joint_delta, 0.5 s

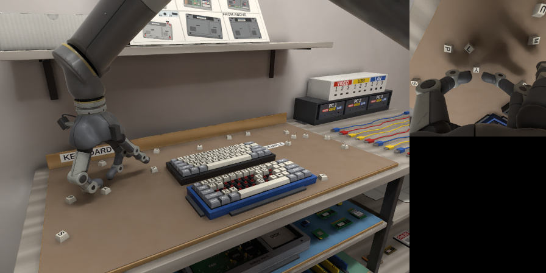R joints -7 50 2 72 -23 65 68, 741 89 42, 5 -4 -100, 27 -96 5, 18, tips 0 -24 158, 30 122 159, 0 18 160, -30 119 162. Torso joints 686. Base. Camera 203 349 352, 61 -71 -35, -76 -65 -2

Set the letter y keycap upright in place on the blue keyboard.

R501502501498503494501498t500503500i500502498m500501500r500506494 B500500500
